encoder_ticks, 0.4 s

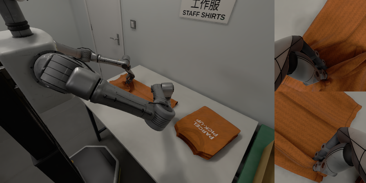R joints 40 46 -60 86 58 -73 45, 586 -297 30, -57 0 -82, 82 0 -57, 0, tips 17 40 135, 26 55 136, 9 58 136, -12 53 132. L joints 50 28 -62 67 56 -70 29, 672 171 36, -47 15 -87, -83 27 50, 0, tips 17 -42 135, 25 -55 135, 8 -55 137, -11 -53 132. Torso joints 871. Base. Camera 3 -677 792, 53 57 -63, 72 -70 -2
2498,2571,1364,3024,2707,1223,2558,0,17,40,135,26,55,136,9,58,136,-12,53,132,2619,2365,1339,2813,2680,1249,2374,0,17,-42,135,25,-55,135,8,-55,137,-11,-53,132,871,0,0,2048

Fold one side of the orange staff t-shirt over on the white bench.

2466,2592,1369,3079,2632,1262,2601,56,12,13,134,25,87,135,6,87,135,-12,82,131,2594,2399,1333,2882,2632,1296,2419,62,12,-11,134,24,-90,135,6,-87,135,-12,-85,132,871,0,0,2048
